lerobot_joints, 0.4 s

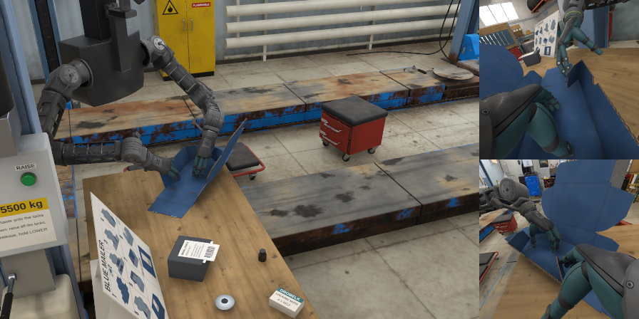R joints 30 55 -41 107 90 -65 9, 451 -173 889, -45 37 -81, 79 59 -18, 96, tips 15 -12 123, 22 106 124, 4 106 126, -12 107 122. L joints 37 24 -49 93 64 -66 -9, 498 -8 839, -22 -16 -96, -53 85 -3, 74, tips 16 -4 125, 21 -91 126, 6 -94 125, -10 -96 121. Torso joints 336. Base. Camera 1614 -1296 1879, -49 71 -51, 82 57 1
{"right_j1.pos": 30.5, "right_j2.pos": 55.1, "right_j3.pos": -40.5, "right_j4.pos": 106.7, "right_j5.pos": 90.4, "right_j6.pos": -65.1, "right_j7.pos": 8.7, "right_grip.pos": 100, "right_thumb_x.pos": 15.1, "right_thumb_y.pos": -12.1, "right_thumb_z.pos": 123.1, "right_index_x.pos": 21.6, "right_index_y.pos": 105.8, "right_index_z.pos": 124.2, "right_middle_x.pos": 3.5, "right_middle_y.pos": 106.2, "right_middle_z.pos": 125.6, "right_ring_x.pos": -12.5, "right_ring_y.pos": 107.3, "right_ring_z.pos": 121.6, "left_j1.pos": 36.6, "left_j2.pos": 23.9, "left_j3.pos": -48.8, "left_j4.pos": 93.1, "left_j5.pos": 64.3, "left_j6.pos": -65.7, "left_j7.pos": -9.5, "left_grip.pos": 77, "left_thumb_x.pos": 15.6, "left_thumb_y.pos": -3.9, "left_thumb_z.pos": 124.8, "left_index_x.pos": 21.1, "left_index_y.pos": -91.3, "left_index_z.pos": 125.7, "left_middle_x.pos": 5.7, "left_middle_y.pos": -94.2, "left_middle_z.pos": 124.7, "left_ring_x.pos": -10.5, "left_ring_y.pos": -95.5, "left_ring_z.pos": 120.9, "t1.pos": 335.7, "forward.pos": 0.0, "left.pos": 0.0, "turn_left.pos": 0.0}

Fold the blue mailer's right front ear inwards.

{"right_j1.pos": 30.4, "right_j2.pos": 55.1, "right_j3.pos": -40.6, "right_j4.pos": 106.8, "right_j5.pos": 90.4, "right_j6.pos": -65.0, "right_j7.pos": 8.8, "right_grip.pos": 99, "right_thumb_x.pos": 14.7, "right_thumb_y.pos": -11.6, "right_thumb_z.pos": 122.9, "right_index_x.pos": 22.2, "right_index_y.pos": 108.1, "right_index_z.pos": 123.1, "right_middle_x.pos": 4.4, "right_middle_y.pos": 106.5, "right_middle_z.pos": 125.3, "right_ring_x.pos": -12.4, "right_ring_y.pos": 107.3, "right_ring_z.pos": 121.7, "left_j1.pos": 36.4, "left_j2.pos": 24.0, "left_j3.pos": -49.3, "left_j4.pos": 92.4, "left_j5.pos": 63.7, "left_j6.pos": -66.5, "left_j7.pos": -8.6, "left_grip.pos": 74, "left_thumb_x.pos": 14.6, "left_thumb_y.pos": -4.9, "left_thumb_z.pos": 124.8, "left_index_x.pos": 21.0, "left_index_y.pos": -90.6, "left_index_z.pos": 125.6, "left_middle_x.pos": 4.5, "left_middle_y.pos": -91.5, "left_middle_z.pos": 124.8, "left_ring_x.pos": -12.7, "left_ring_y.pos": -92.4, "left_ring_z.pos": 121.7, "t1.pos": 335.1, "forward.pos": 0.1, "left.pos": 0.0, "turn_left.pos": 0.0}
